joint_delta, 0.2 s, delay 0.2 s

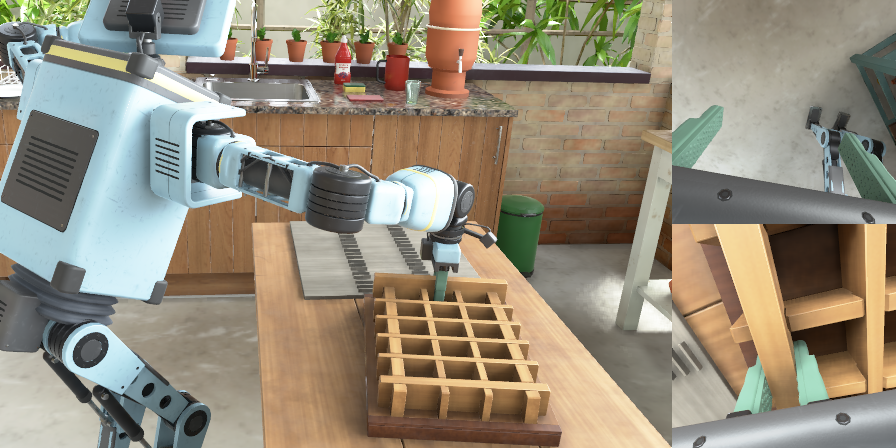R joints 113 98 -97 96 -90 80 50, 346 -621 64, -1 2 -100, -78 -62 0, 20. L joints 8 108 27 112 109 -90 30, 409 437 241, 0 0 -100, 0 -100 0, 110. Torso joints 403. Base. Camera -777 -1238 706, 73 58 -37, 64 -77 5

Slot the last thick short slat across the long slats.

R497495498492500496497480 L499501500500501501500500 B500500500
